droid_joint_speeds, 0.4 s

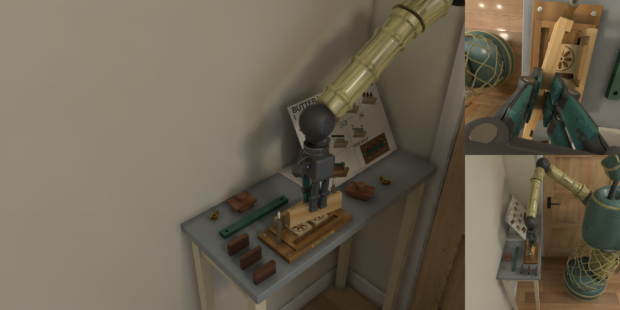R joints 128 19 44 110 -54 -52 -1, 655 -7 118, -7 6 -100, 89 -45 -8, 13. Torso joints 643. Camera 301 778 805, 53 -66 -53, -80 -59 -6

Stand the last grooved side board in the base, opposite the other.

[-0.10, 0.02, 0.02, 0.04, -0.14, 0.05, -0.32, 0.93, 0.002]
